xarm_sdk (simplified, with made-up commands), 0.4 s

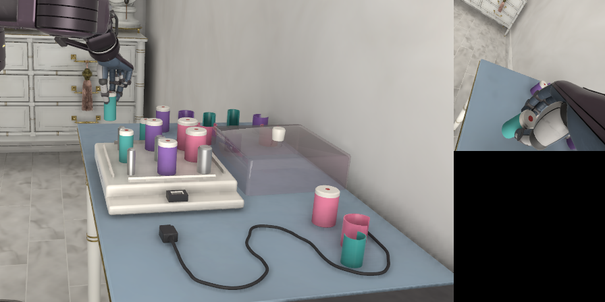R 349 52 122, 0 1 -100, 30 95 2, 20, tips 13 22 105, 20 56 105, 5 54 105, -8 34 49, -18 34 44. Base. Camera 579 -1242 418, 3 95 -30, 100 -1 7
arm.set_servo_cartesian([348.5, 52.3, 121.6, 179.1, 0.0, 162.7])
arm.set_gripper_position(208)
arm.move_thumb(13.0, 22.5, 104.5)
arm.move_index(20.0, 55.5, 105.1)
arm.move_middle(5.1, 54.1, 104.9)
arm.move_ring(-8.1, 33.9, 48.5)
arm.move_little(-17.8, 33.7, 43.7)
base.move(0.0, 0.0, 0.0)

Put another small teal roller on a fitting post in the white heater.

arm.set_servo_cartesian([383.7, -41.3, 148.6, 179.3, 0.0, 152.8])
arm.set_gripper_position(54)
arm.move_thumb(14.0, 39.7, 98.5)
arm.move_index(18.5, 46.9, 102.3)
arm.move_middle(5.0, 45.6, 101.4)
arm.move_ring(-8.1, 34.6, 47.8)
arm.move_little(-17.6, 33.9, 43.3)
